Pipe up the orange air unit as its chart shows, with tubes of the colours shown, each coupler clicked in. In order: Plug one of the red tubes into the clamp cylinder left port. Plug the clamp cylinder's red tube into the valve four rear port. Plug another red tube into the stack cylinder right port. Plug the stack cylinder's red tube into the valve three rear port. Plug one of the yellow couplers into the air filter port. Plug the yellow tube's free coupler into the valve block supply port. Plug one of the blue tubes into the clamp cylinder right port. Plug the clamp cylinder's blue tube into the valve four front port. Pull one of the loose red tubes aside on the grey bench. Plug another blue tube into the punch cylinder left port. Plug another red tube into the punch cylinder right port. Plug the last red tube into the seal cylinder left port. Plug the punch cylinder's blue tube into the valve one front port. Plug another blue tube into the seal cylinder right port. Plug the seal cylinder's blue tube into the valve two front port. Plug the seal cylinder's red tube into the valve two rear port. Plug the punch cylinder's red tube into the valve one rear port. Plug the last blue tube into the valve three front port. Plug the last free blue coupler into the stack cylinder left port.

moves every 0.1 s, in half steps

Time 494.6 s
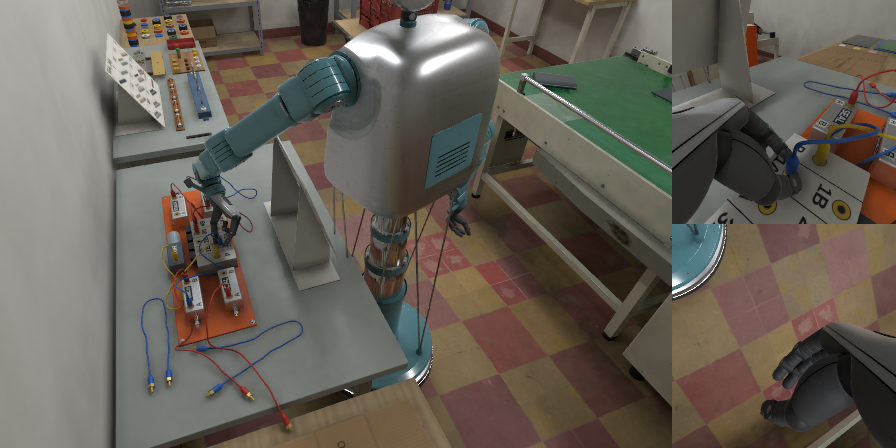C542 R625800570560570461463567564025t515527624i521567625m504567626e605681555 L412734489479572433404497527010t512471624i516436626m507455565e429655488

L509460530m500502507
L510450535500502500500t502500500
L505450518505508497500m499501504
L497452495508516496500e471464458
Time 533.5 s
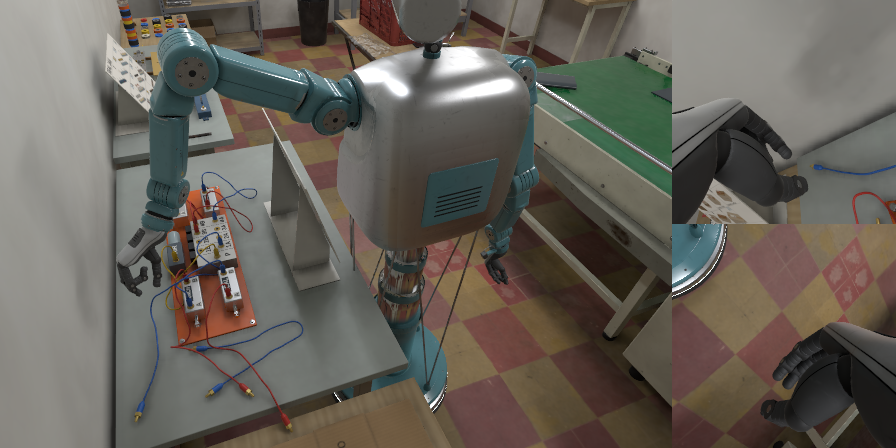C542 R649809516545570445484567572025t515527624i521567625m504567626e625689508 L392694410513596476572508569014t515473625i516433625m507456574e429582443

L486524458510498504500
L482540434508502502500
L484550422502506500500
L488554416492514494500
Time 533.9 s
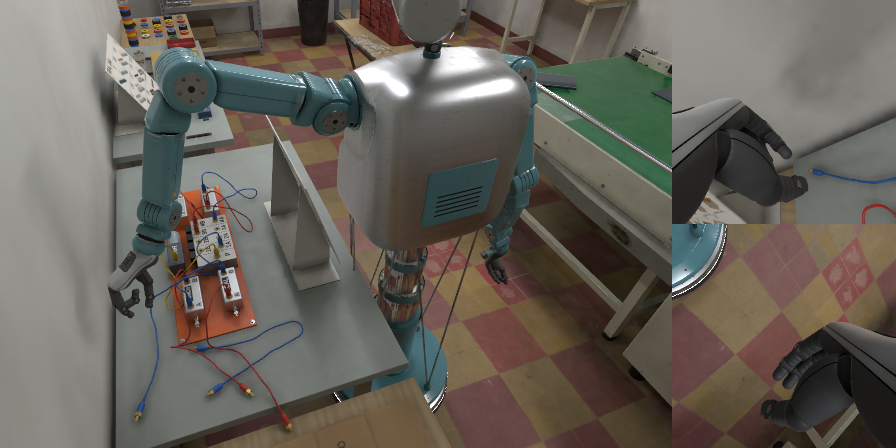C542 R649809516545570445484567572025t515527624i521567625m504567626e625689508 L389702398512597481572505569014t515473625i516433625m507456574e427590439

L492554418484520490500
L496556422478522488500
L502560428476524488500
L508568434472522488500
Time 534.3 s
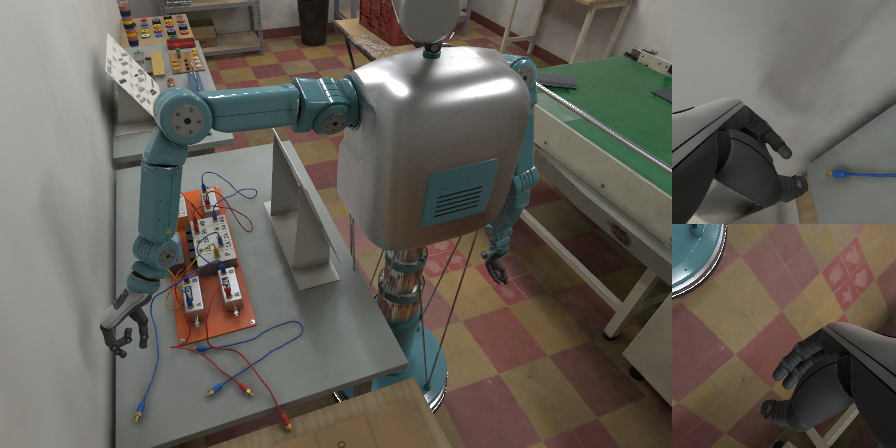C542 R649809516545570445484567572025t515527624i521567625m504567626e625689508 L389713381516593466582507556014t515473625i516433625m507456574e423607438

L510574444470522490500
L510574458470522494500
L510570470470522496500e506610516
L506558480472524496500e516586504
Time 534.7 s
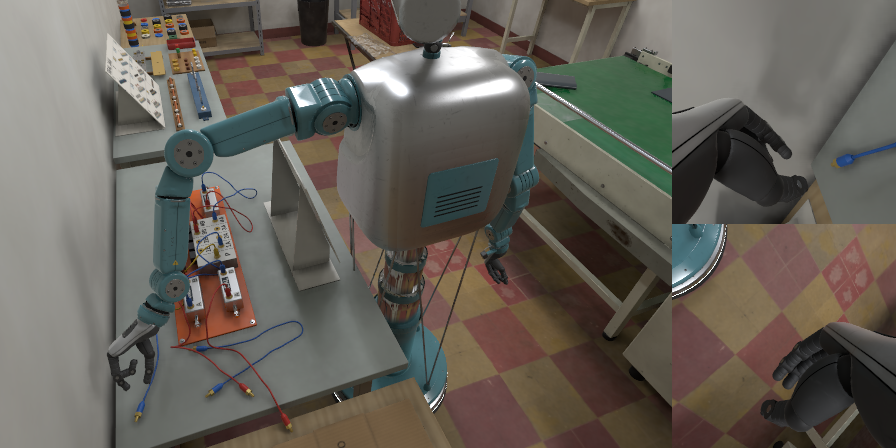C542 R649809516545570445484567572025t515527624i521567625m504567626e625689508 L390728372514583446591511541014t515473625i516433625m507456574e422631443

L504544484474526496500e518572500
L494534496476528496500
L492528502478530496500
L490522504480530496500
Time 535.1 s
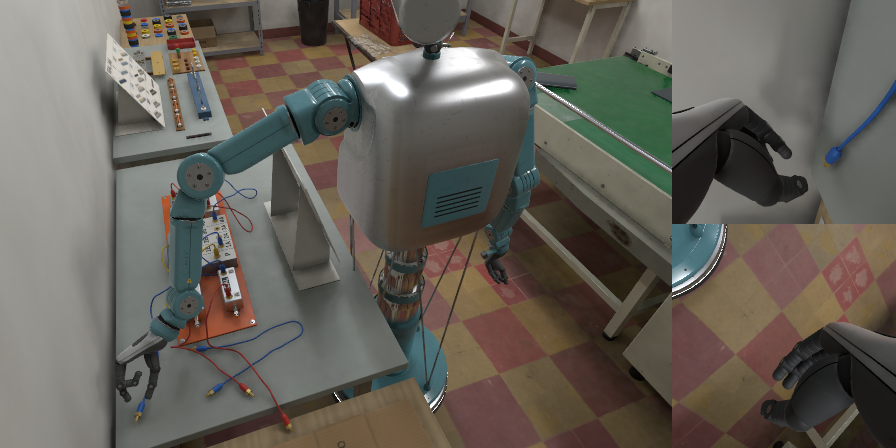C542 R649809516545570445484567572025t515527624i521567625m504567626e625689507 L389736369504571430597513520014t515473625i516433625m507456574e425644443

L490520504482530494500
L492516506486524494500
L496512508490518496500
hold
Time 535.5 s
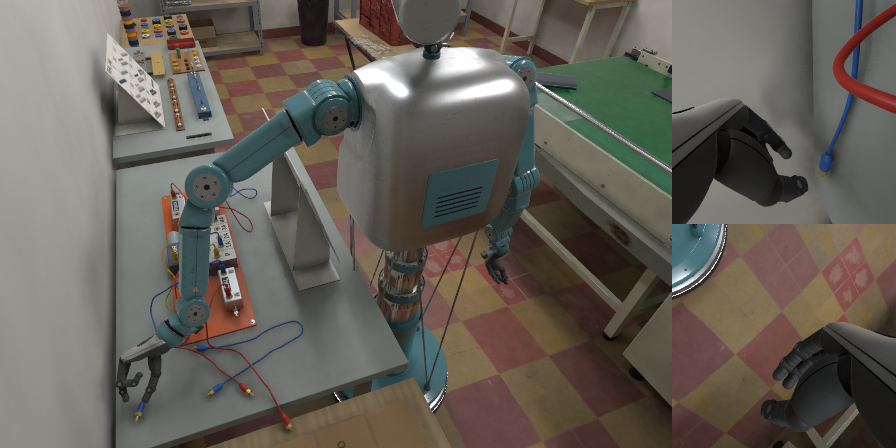C542 R649809516545570445484567572025t515527624i521567625m504567626e625689508 L387739370494564423599511501014t515473625i516433625m507456574e428650443

hold
hold
L500516496500504500500
L500530494500506500500
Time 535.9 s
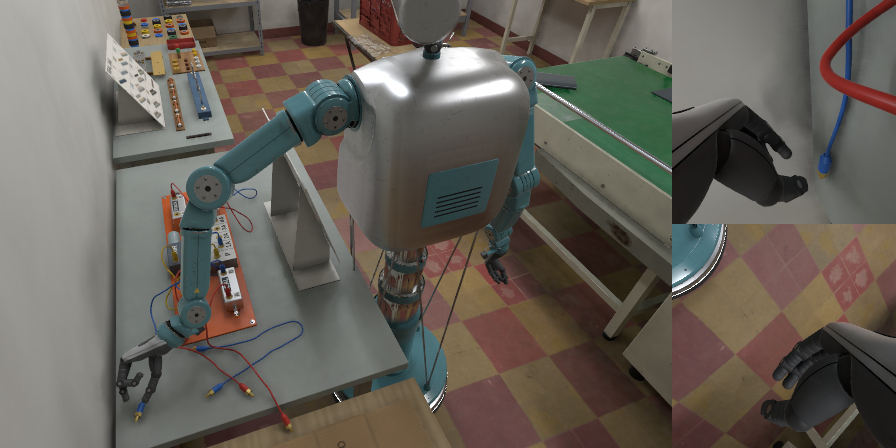C542 R649809516545570445484567572025t515527624i521567625m504567626e625689508 L387740370492563423599511499014t515473625i516433625m507456574e429652443

L502536492
L500532490500502502500
L500526494
L500520498500502500500t500496500i500502500
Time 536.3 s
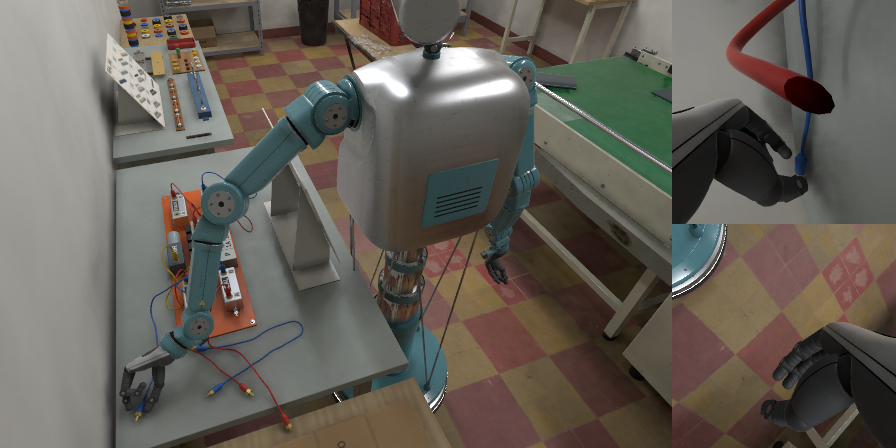C542 R649809516545570445484567572025t515527624i521567625m504567626e625689508 L387747368491563423599511497014t515473625i516433625m507456574e436660441

L500514500t500494500i500504500
L500512500t500494500
Lt501494500i500504500
L500506500t503494500i500504500
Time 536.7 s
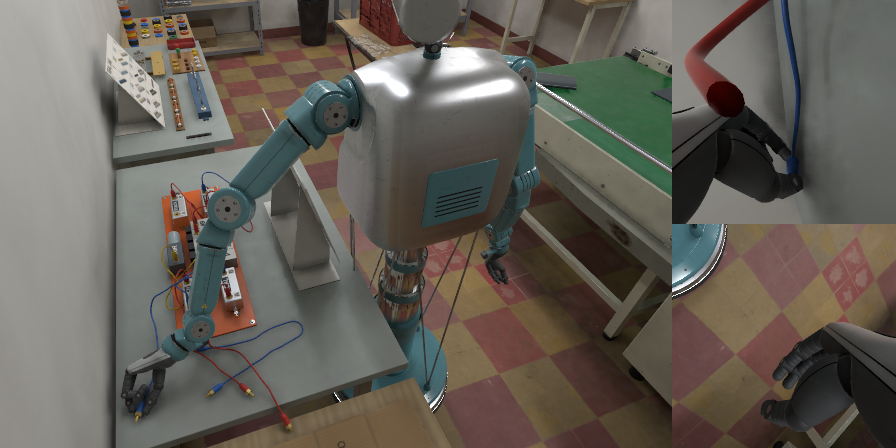C542 R649809516545570445484567572025t515527624i521567625m504567626e625689508 L387749368490563423599511496007t511468625i516437625m507456574e438663441

Lt504494500i500505500
Lt504493500i500505500
Lt504497500i500501500
Lt504491497i501506498m500500499
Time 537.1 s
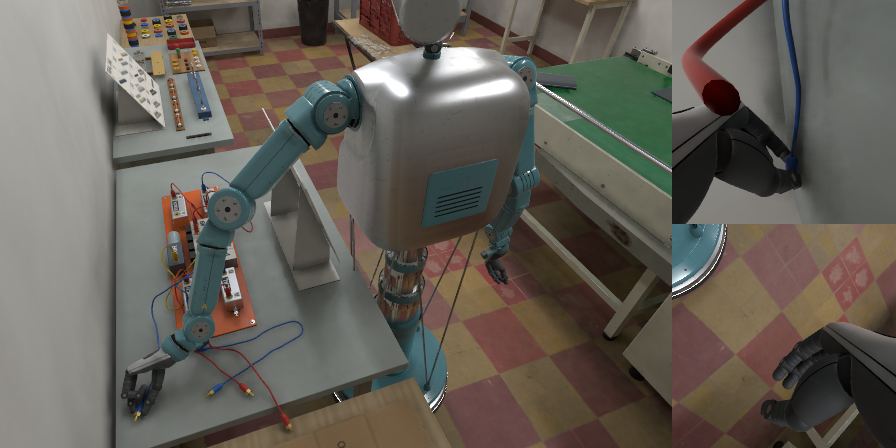C542 R649809516545570445484567572025t515527624i521567625m504567626e625689508 L387749368490563423599511496002t511466625i515440626m507456574e438663441

L500498500t505486495i502512496m500500497
L500488500t505482493i502515494
L498472500t504486495i502513495m500500497
L498458500t502492497i501508497m500500497
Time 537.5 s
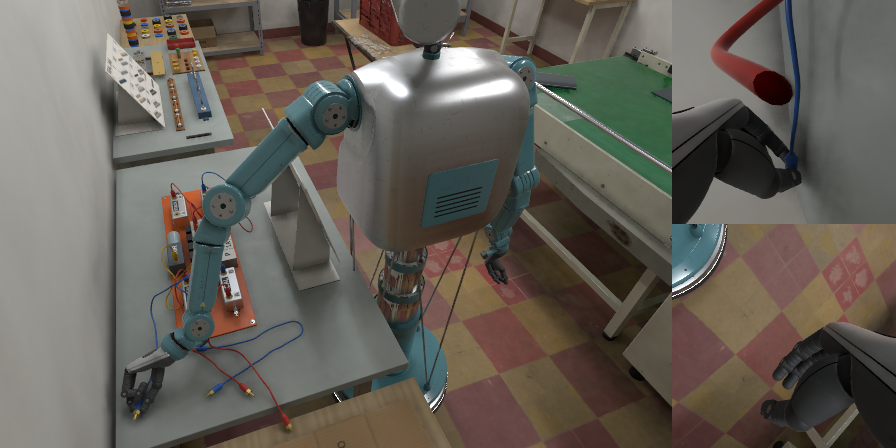C542 R649809516545570445484567572025t515527624i521567625m504567626e625689508 L387746368490563423599511496000t513464624i516441625m507456571e435660441

L500448500t502493498i501506498m500500497
L502446500m500500497e462450518
L500454500t502491498i502508498m500500497e470468528
L500466500t501492498i501507498m500500497e480484528
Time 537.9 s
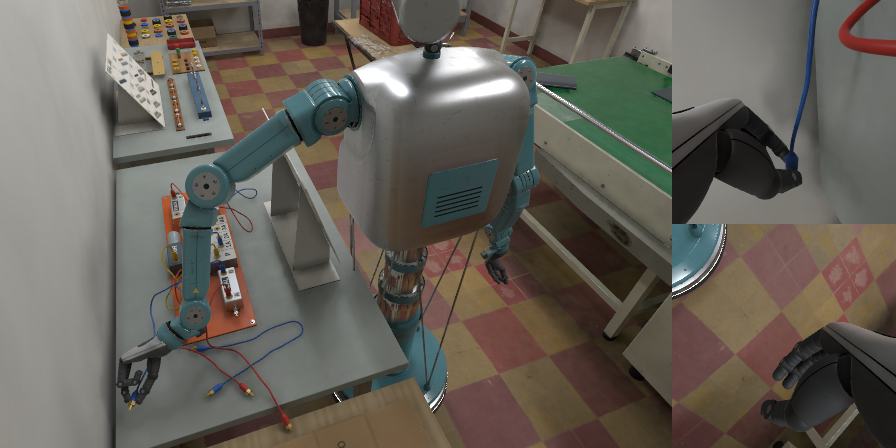C542 R649809516545570445484567572025t515527624i521567625m504567626e625689508 L387736368490563423599511496001t513464624i516440625m507456567e427650445

L500480498m500500497e490494518
Lt501493498
L500500500m500499498
hold
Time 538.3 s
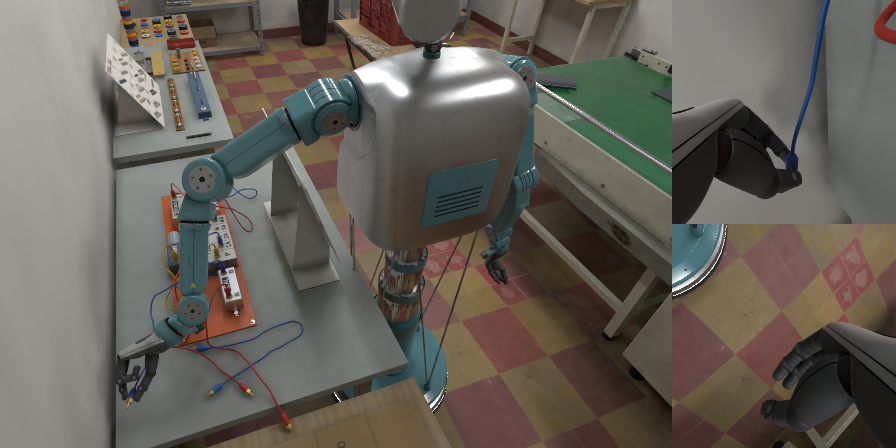C542 R649809516545570445484567572025t515527624i521567625m504567626e625689508 L387733368490563423599511496001t513464624i516440625m507456564e426649447

hold
hold
L498488500492494500500
L498474500484486502500e486468500
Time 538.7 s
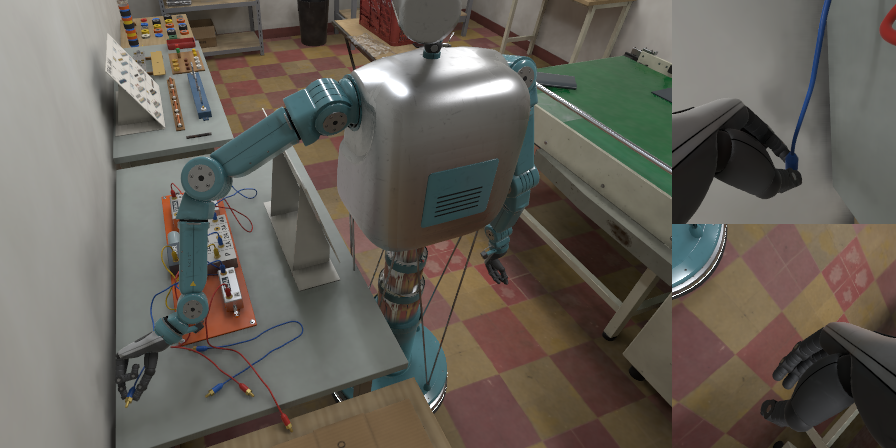C542 R649809516545570445484567572025t515527624i521567625m504567626e625689508 L387731368492560421599511499002t513464624i516440625m507455563e426649448

L500458502478478500500e480450494
L500446502476472500500e480442492
L500440504476468498500e484440490
L502436504478466496500t500493498e488442486
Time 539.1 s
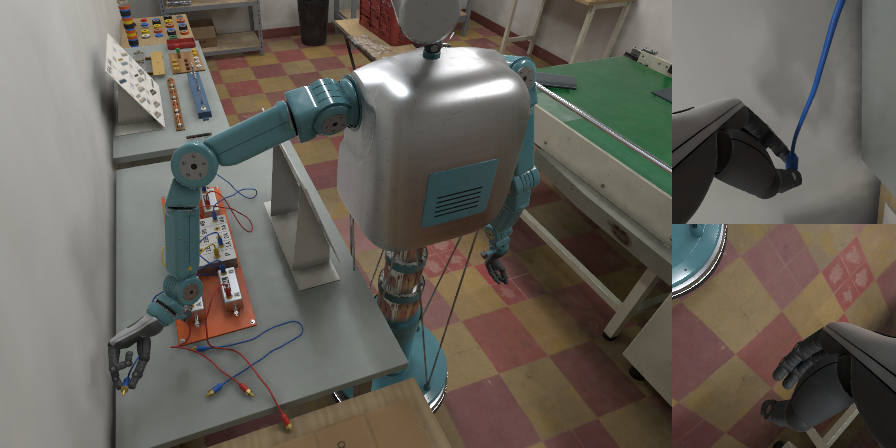C542 R649809516545570445484567572025t515527624i521567625m504567626e625689508 L388720369509546412598512517002t513464624i516440625m507455563e422637446

L506430506480466494500e492438482
L512426508482464494500t500492498i501508498
L518424512486462496500t501491497i502510497
L526426518492460496500t501489496i502511496
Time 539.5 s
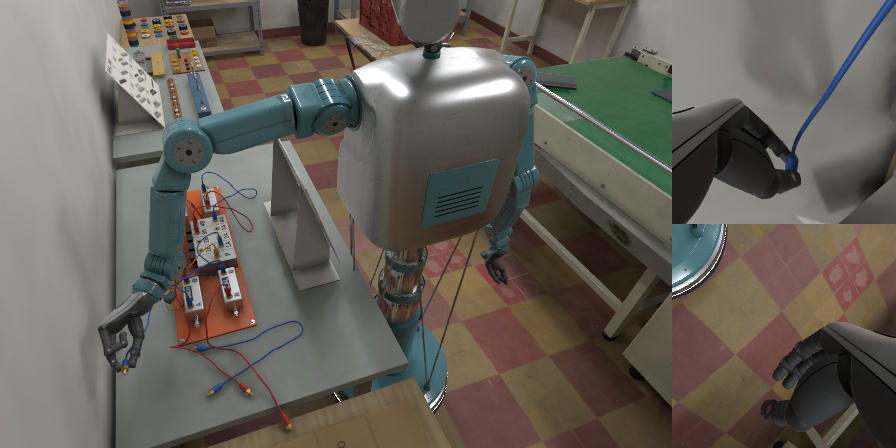C542 R649809516545570445484567572025t515527624i521567625m504567626e625689508 L392704371534536413590513541001t512464624i516441625m507455563e421624443

L534426522496460496500t502487496i502512496
L542428526500460498500t502486495i502513495
L544434530506464504500t503484495i502514495e520424472
L544442532514466512500e526424468
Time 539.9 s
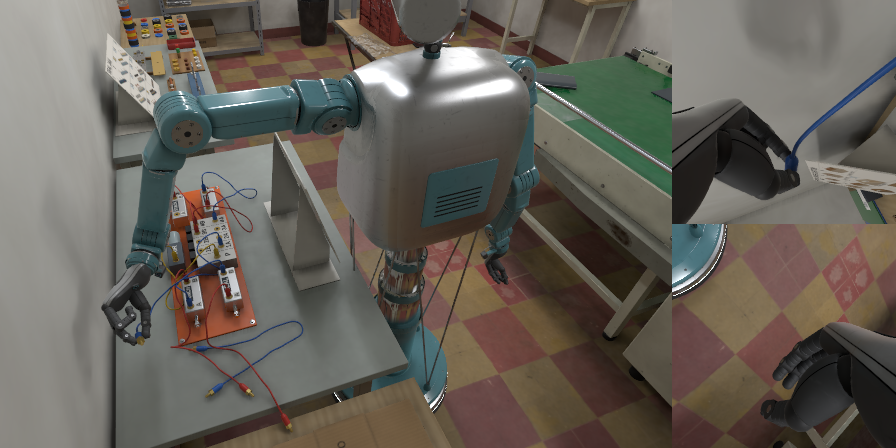C542 R649809516545570445484567572025t515527624i521567625m504567626e625689508 L401690377555539426576512563001t511464624i516441625m507455563e423609438

L544452532518470518500e532426468
L540458532520474520500
L534466534522476524500
L532470534522478526500
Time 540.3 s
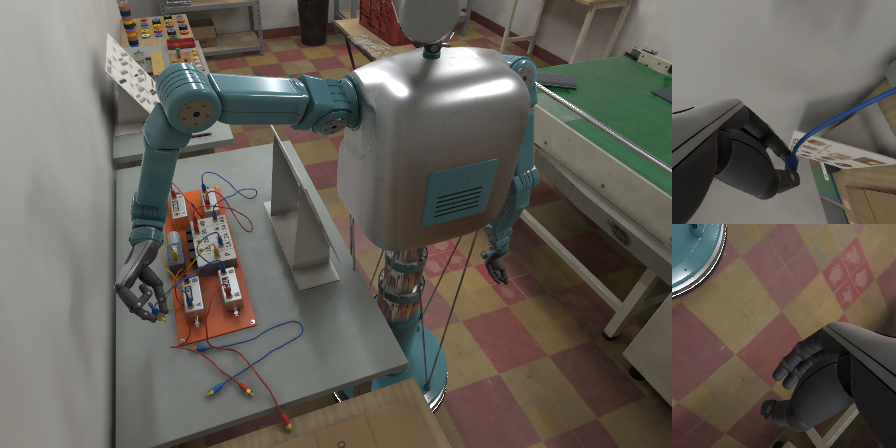C542 R649809516545570445484567572025t515527624i521567625m504567626e625689508 L409682385560558445561512578001t511464624i516441625m507455563e430594432

L530476536522480528500
L530478538520480528500
L528480540520478528500
L528482544518478528500e548464474
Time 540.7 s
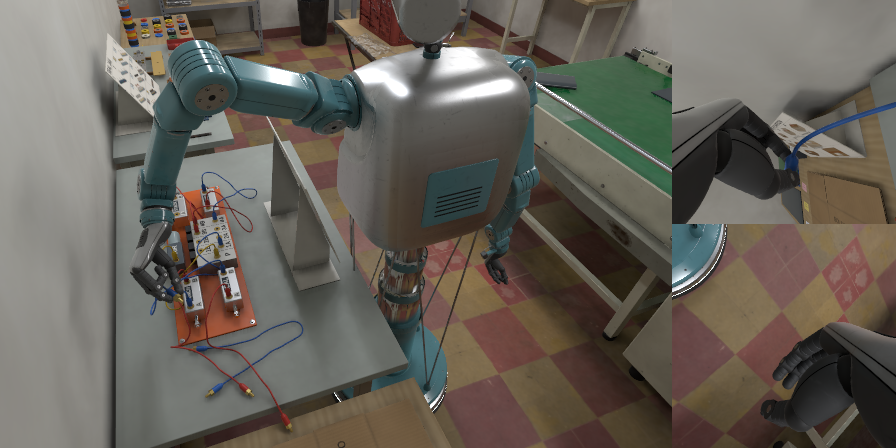C542 R649809516545570445484567572025t515527624i521567625m504567626e625689508 L415678394552577463547511588001t511464624i516441625m507455563e439583428

L528486548516478528500
L528488552514476528500t504486496i502513495
L526488558512472528500t504485495i502515494
L526490564510470526500
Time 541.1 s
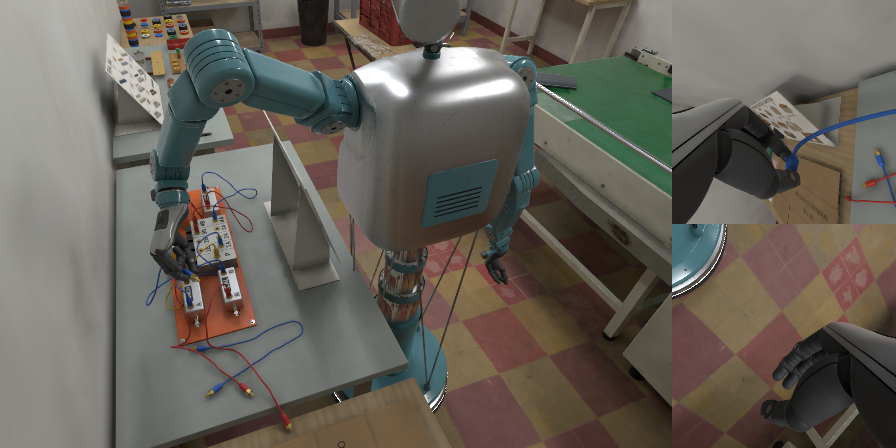C542 R649809516545570445484567572025t515527624i521567625m504567626e625689508 L420676406540589479528510595001t511464624i516442625m507455563e448577424

L526494568508470524500t504484495i502514495
L526494570506468522500
L524496572506468522500
L522496574504468522500e498506496
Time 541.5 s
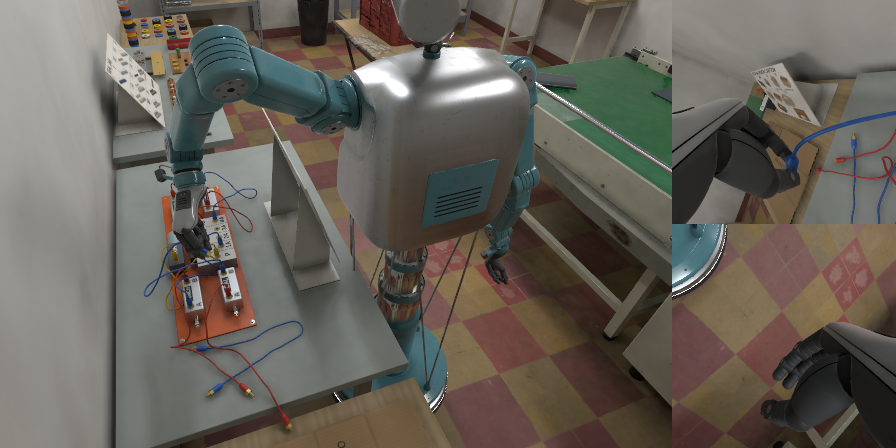C542 R649809516545570445484567572025t515527624i521567625m504567626e625689508 L425675422527596491505508600001t511464624i517441625m507455563e450575423

L522496576502468522500
L522498580500466522500
L522498584498466522500
L522500586498466522500
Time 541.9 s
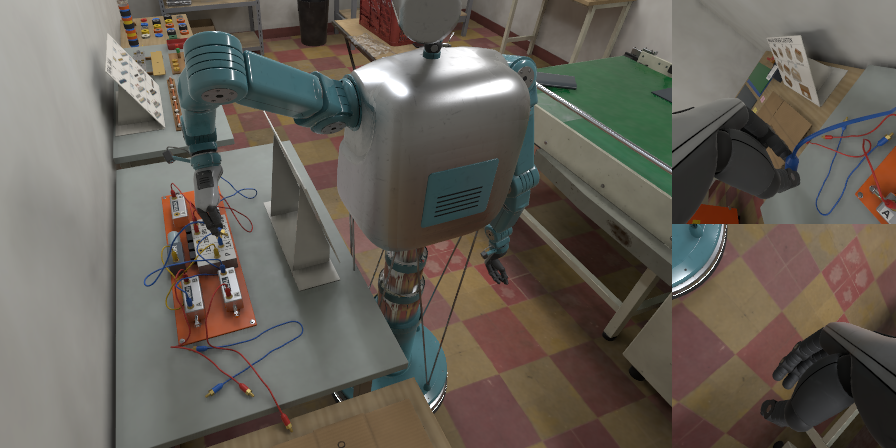C542 R649809516545570445484567572025t515527624i521567625m504567626e625689508 L429674439513599495479508598001t511464624i517441625m507455563e446577424

L520502588496466522500
L520508592496466522500
L518516596494466520500
L514526598492466520500
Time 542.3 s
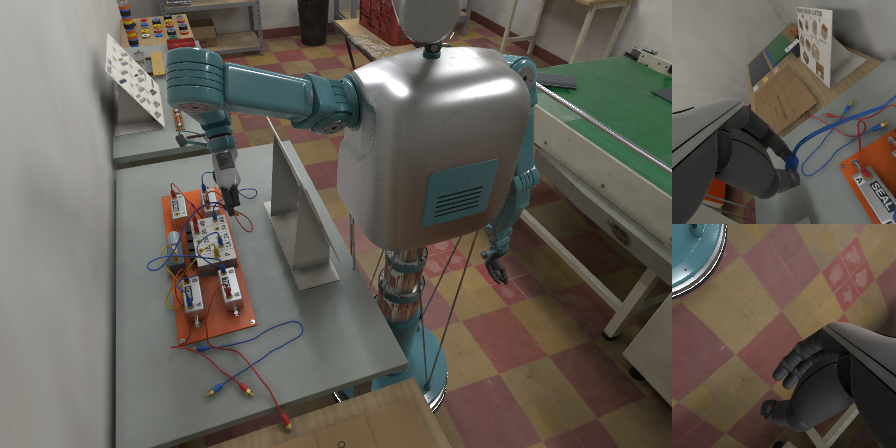C542 R649809516545570445484567572025t515527624i521567625m504567626e625689508 L433677458499600492456507589001t511464624i517441625m507455563e435585431

L508540596490466520500
L502556594490468520500t505487496i501512496
L492570588488470520500t505489496i501511496m500500499
L482580580486472522500t504493498i500506498
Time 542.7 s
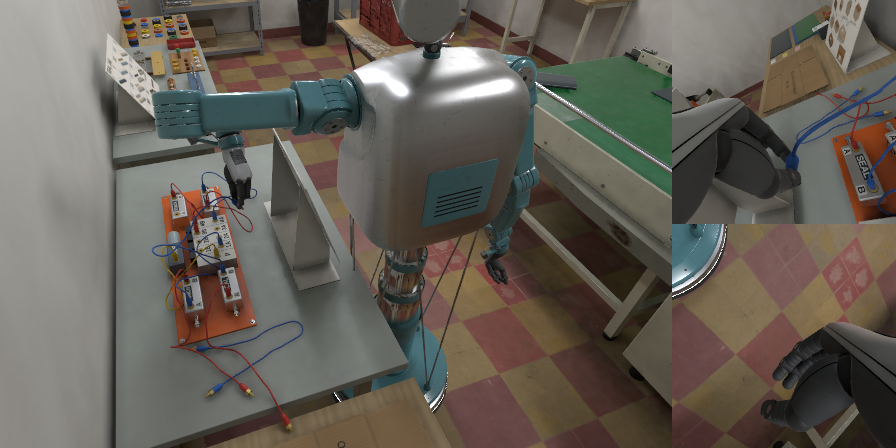C542 R649809516545570445484567572025t515527624i521567625m504567626e625689508 L432689477487597482436506576001t513464624i516441625m507455563e420608444

L472586570482474524500t503491497i501508497
L460590562480478524500t502489497i501509497e492626570
L448590554478480526500t502488496i502511496e502608580
L442590548476482526500t502486496i502513496
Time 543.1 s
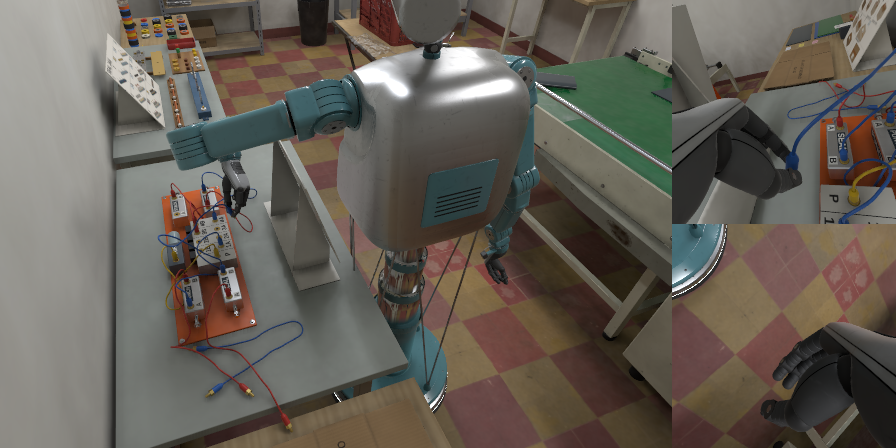C542 R649809516545570445484567572025t515527624i521567625m504567626e625689508 L423707489476590464423505564001t513464624i516441625m507455562e418635460

L442590544474486526500t502485495i502514495e520584594
L444588540474488524500t502484495i502515495e524568604
L452570532478492522500i502515494e524544596
L464548522484496516500e522528574
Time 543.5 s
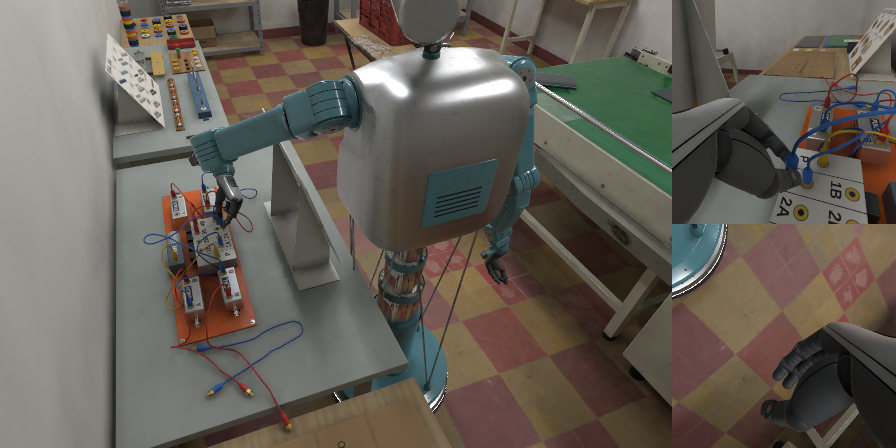C542 R649809516545570444484567572025t515527624i521567625m504567626e625689508 L413723496468578446417504556001t512464624i516441625m507455562e423650480

L480522510492500510500e514512540
hold
L496500498t503486496i502512496
Lt502491498i501507498
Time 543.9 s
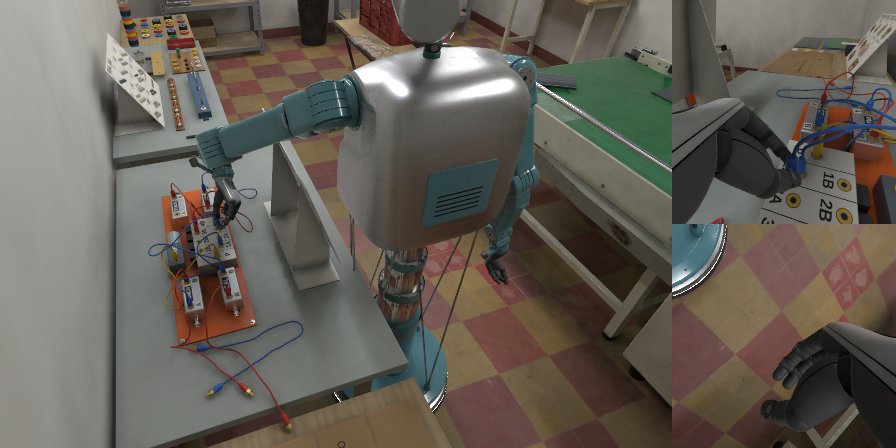C542 R649809516545570445484567572025t515527624i521567625m504567626e625689508 L411725497465576444417503556001t512464624i516441625m507455562e425652485

Lt502493498i501506498
Lm500500501
hold
hold
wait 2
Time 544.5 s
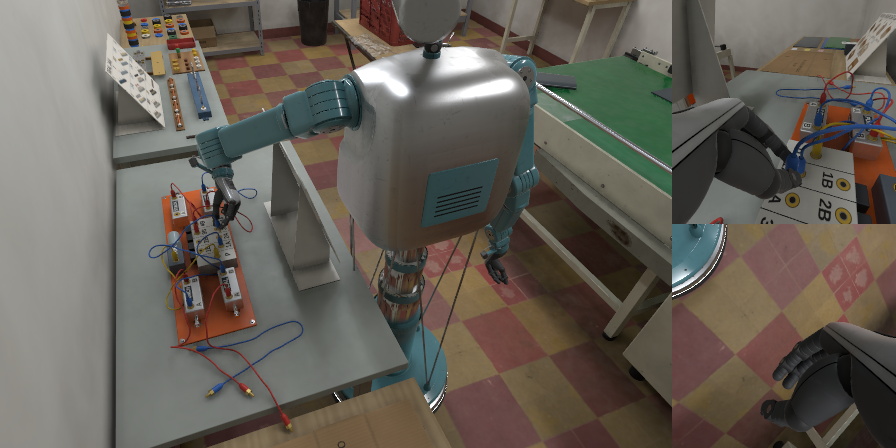C542 R649809516545570445484567572025t515527624i521567625m504567626e625689508 L411725497465576445417503556002t512465624i516441625m507455563e424652485

L498512504500500506500t501491498i501508498
L494524508500500512500t501490497i501509497
L494528508500500514500
L494522506500502512500
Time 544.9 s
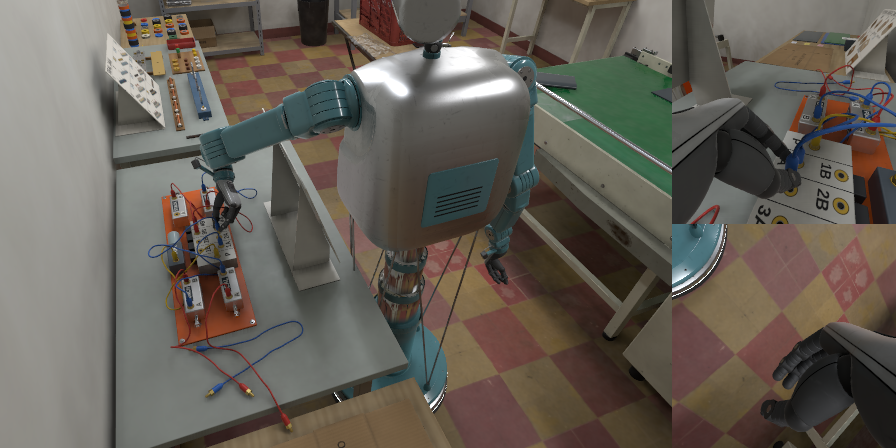C542 R649809516545570445484567572025t515527624i521567625m504567626e625689508 L410729498460573444417497556001t512464624i516441625m507455563e426654488

L496512504
L500504502500500504500
L500500500
L500500500500500500500
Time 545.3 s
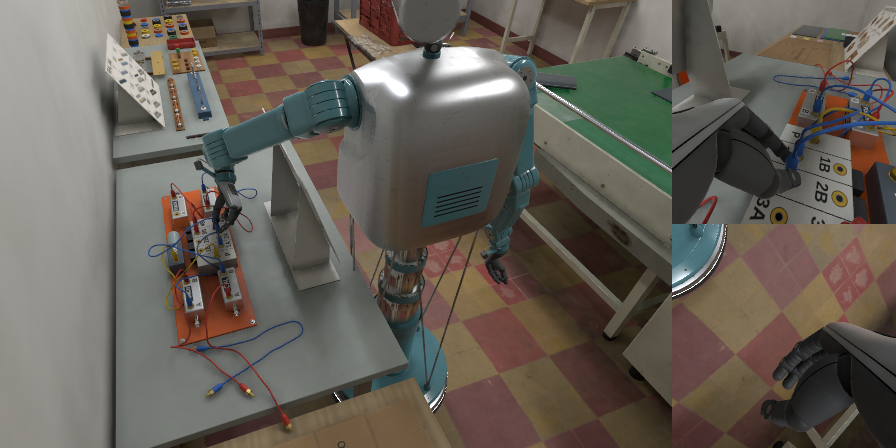C542 R649809516545570445484567572025t515527624i521567625m504567626e625689508 L409730498457572445417494556001t512464624i516441625m507455563e427655489

hold
L500500500
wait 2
L500502498502500502500
L500504498
L500506498
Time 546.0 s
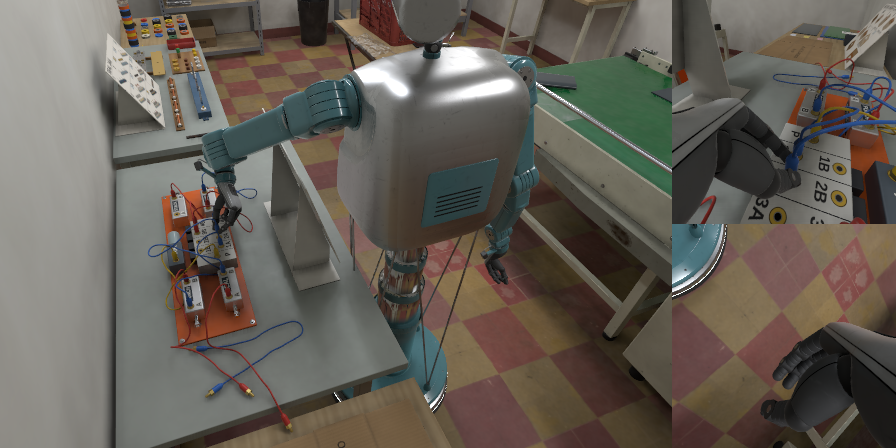C542 R649809516545570445484567572025t515527624i521567625m504567626e625689508 L409730498457572445417493556001t512464624i516441625m507455563e427655488

L500508500
L500508500
L500508500
L500508500
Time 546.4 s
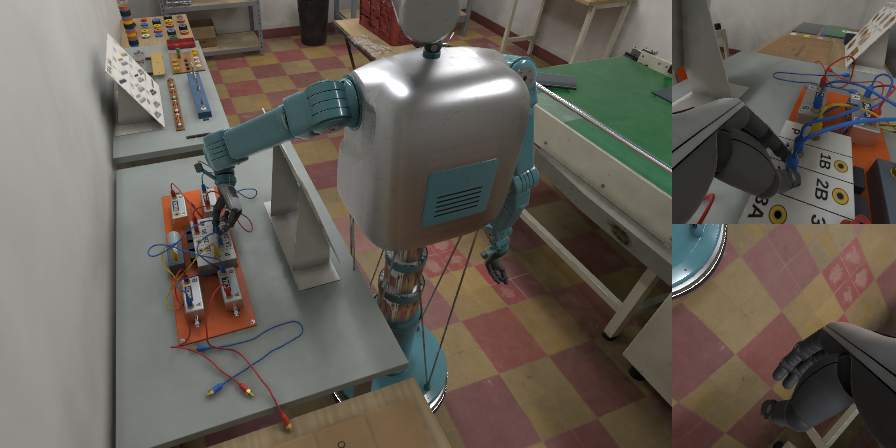C542 R649809516545570445484567572025t515527624i521567625m504567626e625689508 L409732498457572445417493556001t512464624i516441625m507455563e428656489

L500510500
L498510500t501489497i502510497
L498508500t501487496i502512496
L498506500t501485495i502514495
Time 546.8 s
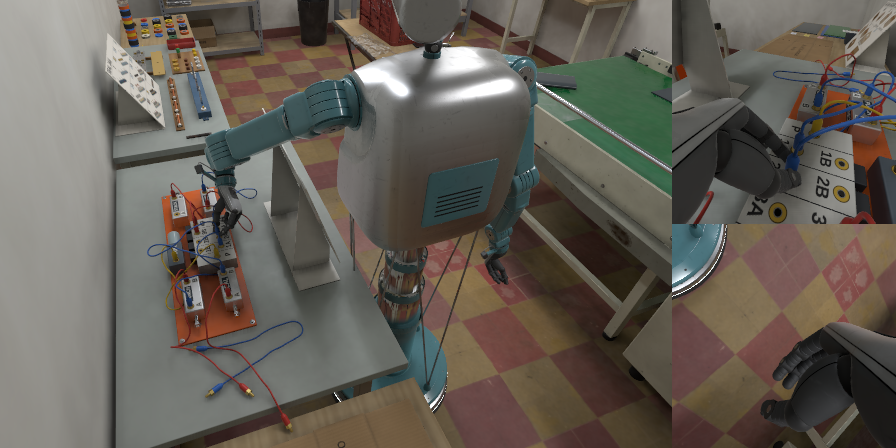C542 R649809516545570445484567572025t515527624i521567625m504567626e625689508 L409733498457572445417494556001t512464624i516441625m507455563e428656490

Lt501483494i502516494
L500504500t502481493i503518493
Lt503479492i504520492
hold
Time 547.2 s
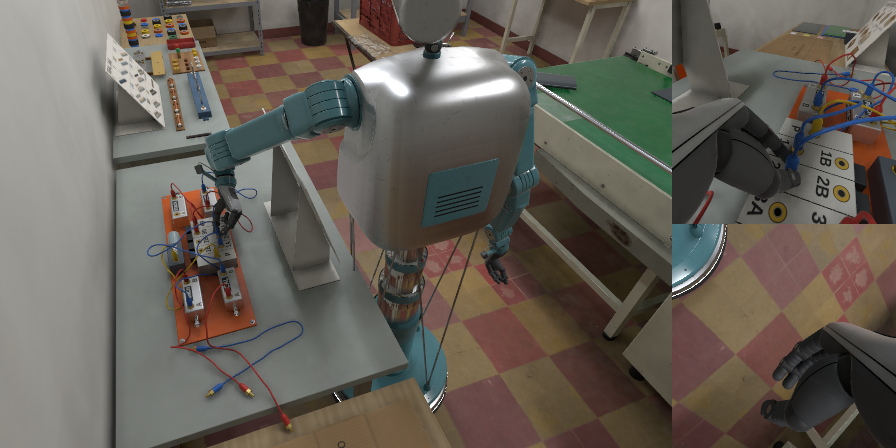C542 R649809516545570445484567572025t515527624i521567625m504567626e625689508 L409733498457572445417493556000t512464624i517442625m507455563e428656490

L500506500t504470487i504528486
L500508498t506465482i503532482
L500510498500500500500t506464481i503533481
L500514500
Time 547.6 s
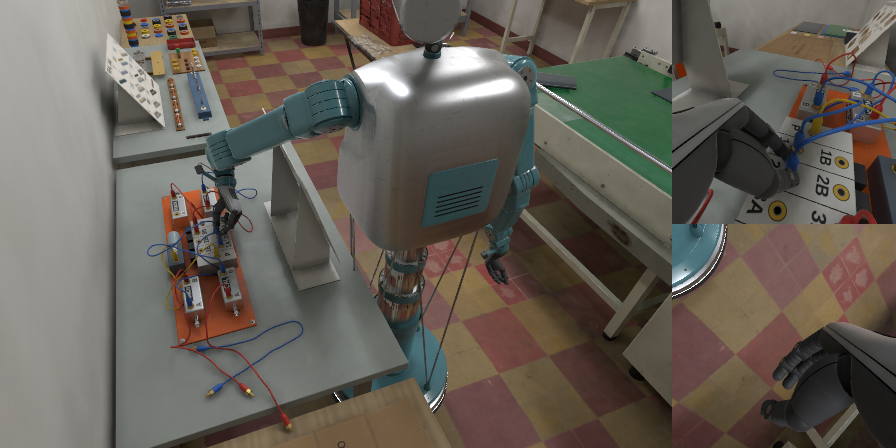C542 R649809516545570445484567572025t515527624i521567625m504567626e625689508 L409734498457571445417493556000t511463624i517442625m507455563e429657490

L502516500i506533481
L502518500
hold
L500514498t509464481
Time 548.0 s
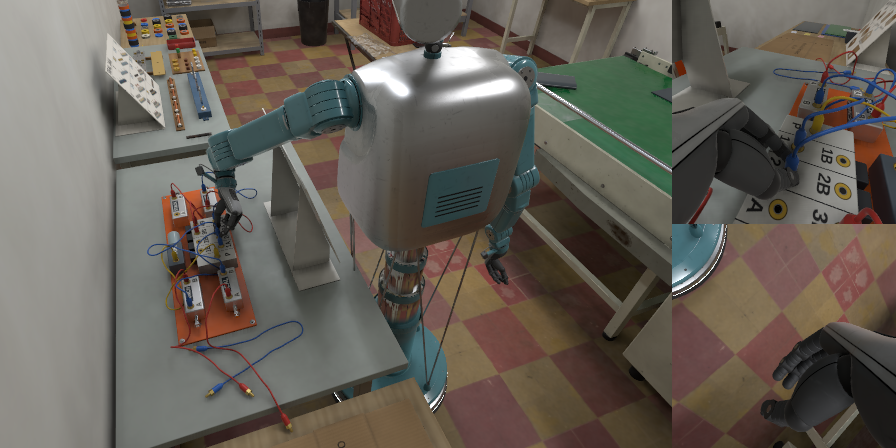C542 R649809516545570445484567572025t515527624i521567625m504567626e625689508 L409735498457571445417493556000t511463624i517442625m507455563e430658491

L498510500
hold
L498510502
hold
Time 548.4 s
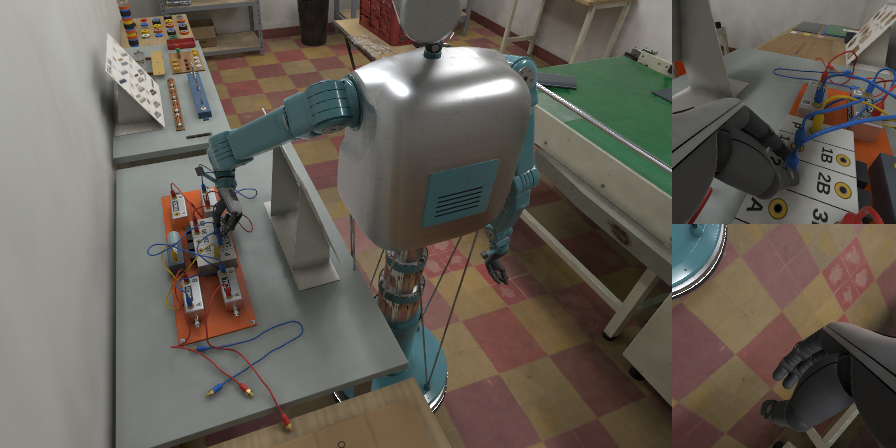C542 R649809516545570445484567572025t515527624i521567625m504567626e625689508 L409735498457571445417493556000t511463624i517442625m507455563e430658491

hold
L500506500
L502504500
L502500500
L502498500t506472487i504526487
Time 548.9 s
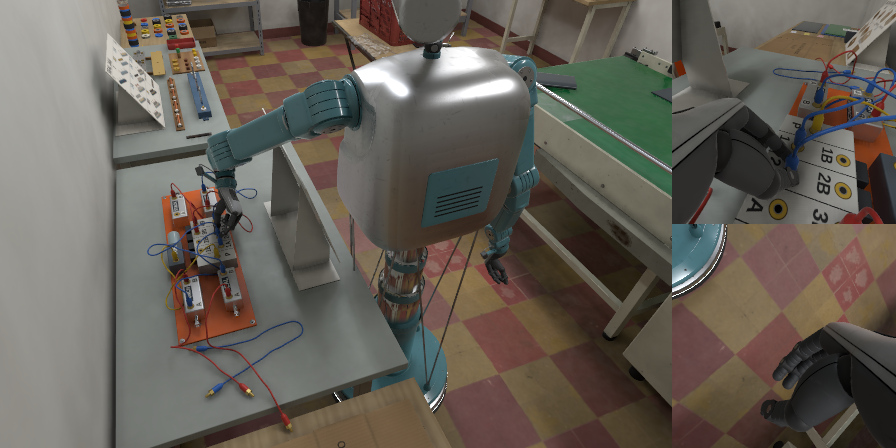C542 R649809516545570445484567572025t515527624i521567625m504567626e625689508 L409735498457571445417493556000t511463624i517442625m507455563e429657491

Lt502490497i501509497
L502502500t501500500i500499500
Lt501501500i500499500
L500502500t501501500i500499500
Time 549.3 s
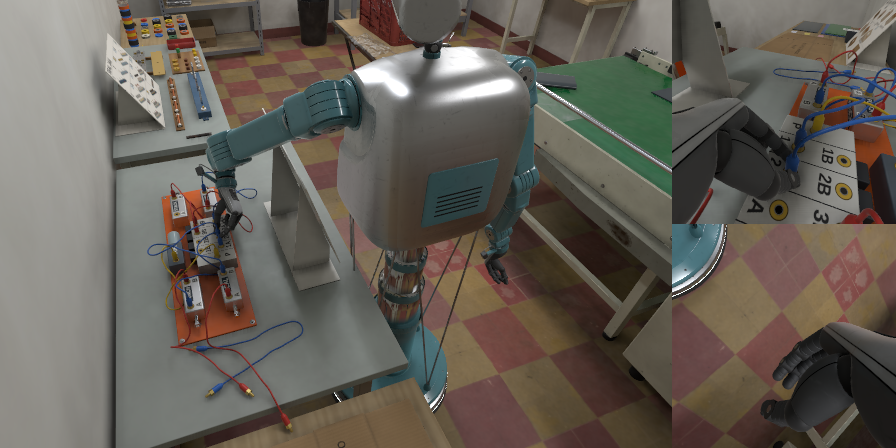C542 R649809516545570445484567572025t515527624i521567625m504567626e625689508 L409735498457572445417493556003t511466624i517440625m507455563e429657490

Lt500501500i500498500
L500498502t501506500i500494500m500500502
L504490506t503509500i499491500m500501505
L510478514t503507500i499494500m499500506
L518462524t503503500i499499500m499500506
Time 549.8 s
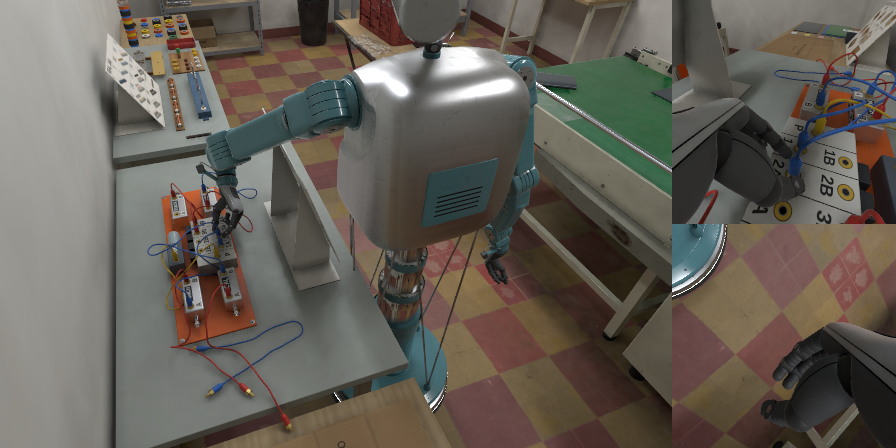C542 R649809516545570445484567572025t515527624i521567625m504567626e625689508 L410733500457572445417493556014t513473624i516432625m507456568e428656490

L524448530m500500505
L516440518504494494500m500501504
L508434500508488486500m500501503
L508432474510486476500e464450446
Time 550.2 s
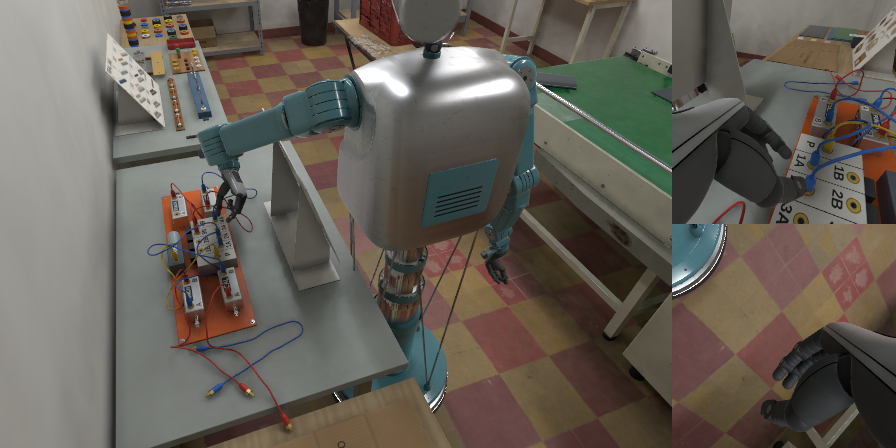C542 R649809516545570445484567572025t515527624i521567625m504567626e625689508 L414721503462575446415495553014t515474624i516433625m506457573e424650486

L516432454508490468500
L526446436506492462500
L536464426504494460500
L540480418504496460500
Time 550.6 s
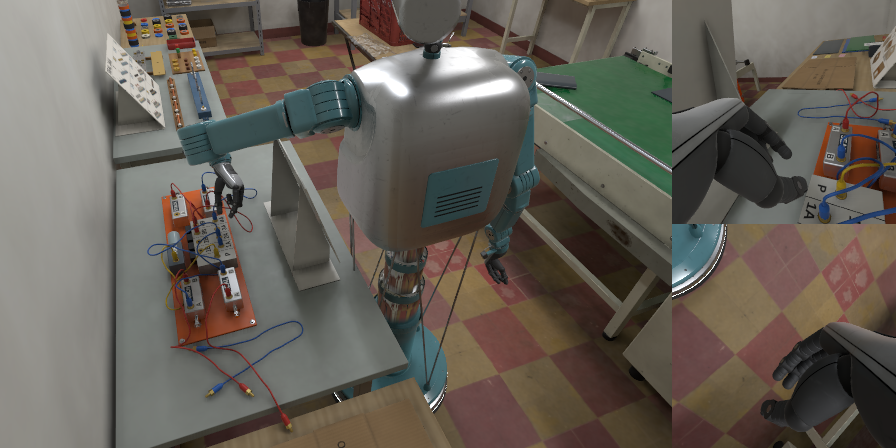C542 R649809516545570445484567572025t515527624i521567625m504567626e625689508 L420710491485585449413514548013t515474624i516433625m506457574e418640471

L544490414502498460500
L546494410500498458500
L546496406498496458500
L544500404500496460500
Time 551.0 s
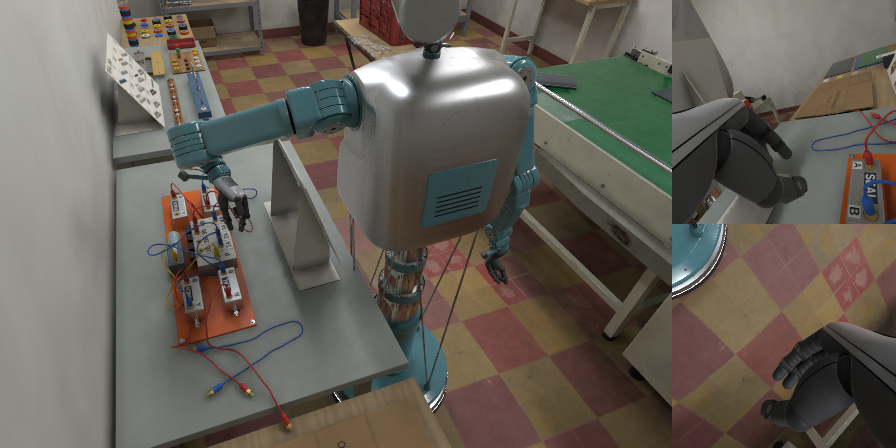C542 R649809516545570445484567572025t515527624i521567625m504567626e625689508 L430708473510586449420538547013t515474624i516433625m506457574e418634459

L544502402500498460500
L544502400502498460500
L544502398504498460500
L546504398508496462500
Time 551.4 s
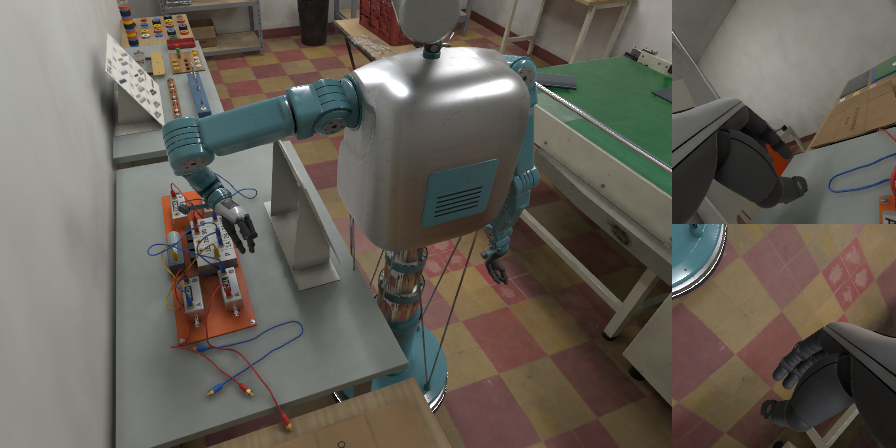C542 R649809516545570445484567572025t515527624i521567625m504567626e625689508 L440708452535580451433558547013t515474624i516433625m506457574e418628451

L550508400512496462500
L554510404516496464500
L556512406522494468500
L558512410526494472500
